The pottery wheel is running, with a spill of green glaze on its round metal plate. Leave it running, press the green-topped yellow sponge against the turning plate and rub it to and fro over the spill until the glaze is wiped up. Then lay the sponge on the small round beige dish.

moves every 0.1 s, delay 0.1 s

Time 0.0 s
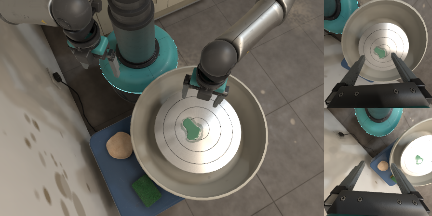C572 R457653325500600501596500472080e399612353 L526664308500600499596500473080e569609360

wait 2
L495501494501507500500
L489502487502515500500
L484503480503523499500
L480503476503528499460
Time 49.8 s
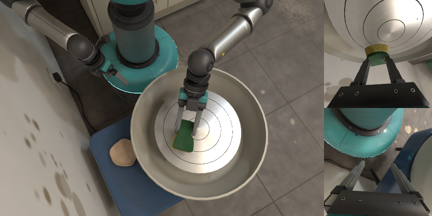C572 R457720350535594499581470449080e382653390 L518689289490577437599500484040e565648377

L452492491500485500500
L451493491500486500500
L451494491500486500497
L452496491500485500500
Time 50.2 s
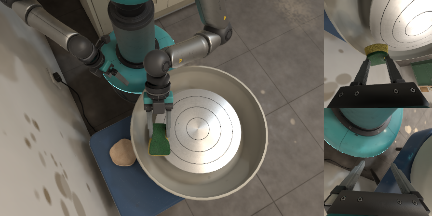C572 R457720350535594499581470449080e382653390 L498684285504577436600500507040e539664364

L451499491500485500500e437504476
L452504492500486500500e442498480
L455510493499486500500e446494487
L461522494499486500500e453492494
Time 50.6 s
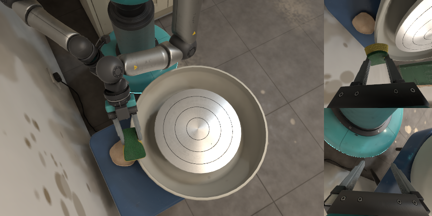C572 R457720350535594499581470449080e382653390 L477683281518577439596500528040e512667354

L469534495500485500500e461492498
L482545498500486500500e472494500
L491550500500489500500e484495498
L499547501500494500500e497497496
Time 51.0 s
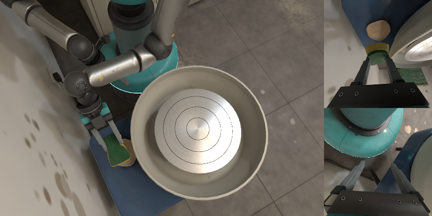C572 R457720350535594499581469449080e382653390 L461697278533576445586500551040e494663352

L503541501e503500497
L505533501e505501499
L504525501501500501500
L503515501
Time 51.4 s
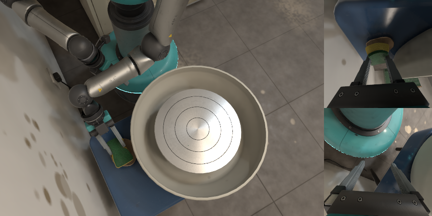C572 R457720350535594499581470449080e382653390 L461714279536576446583499556040e494662351

L502509501
L502504500
L501502500
hold
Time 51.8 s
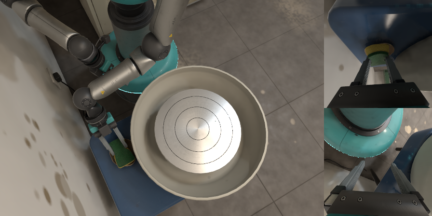C572 R457720350535594499581469449080e382653390 L462719279536577447583500556040e494663351

hold
hold
hold
hold
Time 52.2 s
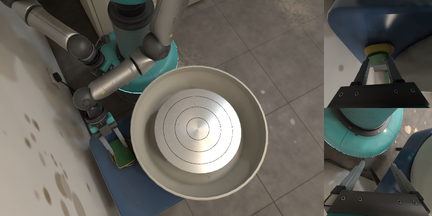C572 R457720350535594499581469449080e382653390 L462719279536577447583500556040e494663351

L500500500500500500534
hold
hold
hold
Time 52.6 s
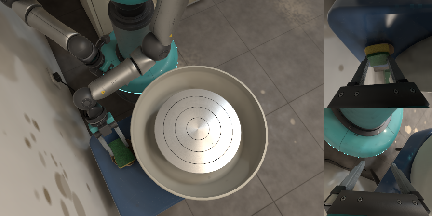C572 R457720350535594499581469449080e382653390 L462719279536577447583500556054e494663351

hold
hold
hold
L498492502
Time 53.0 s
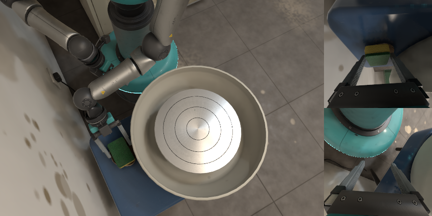C572 R457720350535594499581469449080e382653390 L462719279536577447583500556074e494663351

L494482505
L489469508
L486460511500500500506e495499500
L485458512e495497495
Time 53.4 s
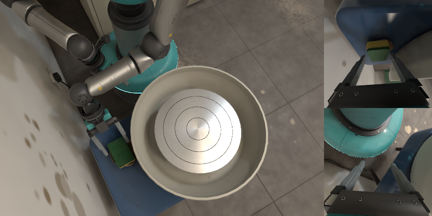C572 R457720350535594499581469449080e382653390 L460712281536577447583500556074e493663352

L486461510e495495489
L489469508e495494489
L493480505e497495490
L496489503e499497493
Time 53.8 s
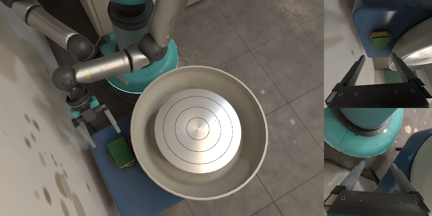C572 R457720350535594499581469449080e382653390 L454695285535577447583500555080e491661349

hold
hold
hold
hold
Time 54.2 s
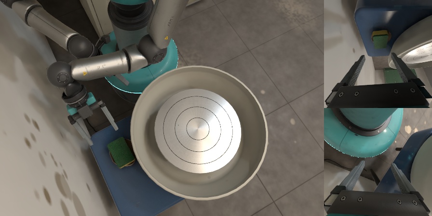C572 R457720350535594499581469449080e382653390 L453693286536577447583500556080e491660347

hold
hold
hold
hold
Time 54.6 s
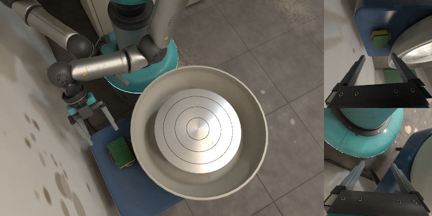C572 R457720350535594499581469449080e382653390 L453693286536577447583500556080e491660347

hold
hold
hold
hold
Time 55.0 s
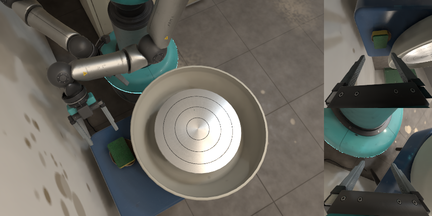C572 R457720350535594499581470449080e382653390 L453693286536577447583500556080e491660347

hold
hold
hold
hold
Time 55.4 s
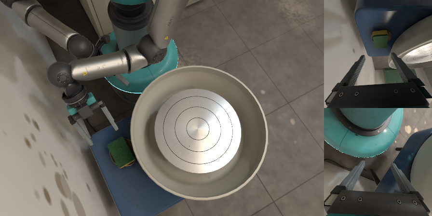C572 R457720350535594499581469449080e382653390 L453693286536577447583500556080e491660347

hold
hold
hold
hold
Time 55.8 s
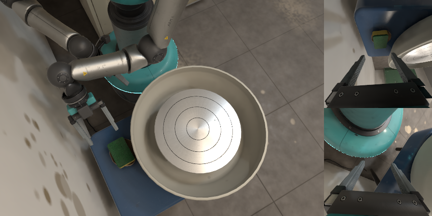C572 R457720350535594499581469449080e382653390 L453693286536577447583500556080e491660347

hold
hold
hold
hold
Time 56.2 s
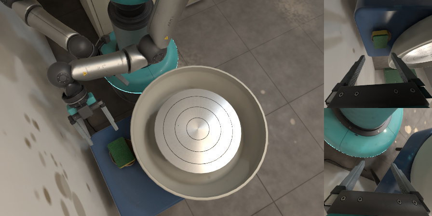C572 R457720350535594499581469449080e382653390 L453693286536577447583500556080e491660347

hold
hold
hold
hold
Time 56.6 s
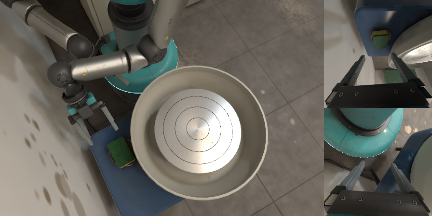C572 R457720350535594499581469449080e382653390 L453693286536577447583500556080e491660347

hold
hold
hold
hold
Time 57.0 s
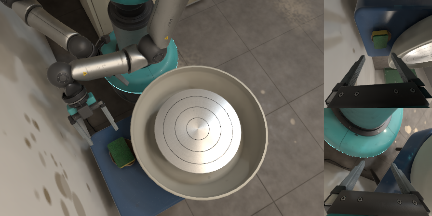C572 R457720350535594499581469449080e382653390 L453693286536577447583500556080e491660347

hold
hold
hold
hold
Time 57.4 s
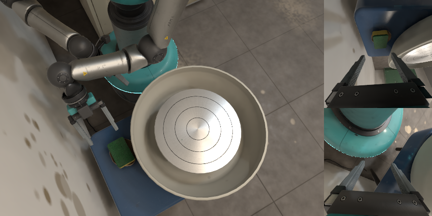C572 R457720350535594499581469449080e382653390 L453693286536577447583500556080e491660347

done
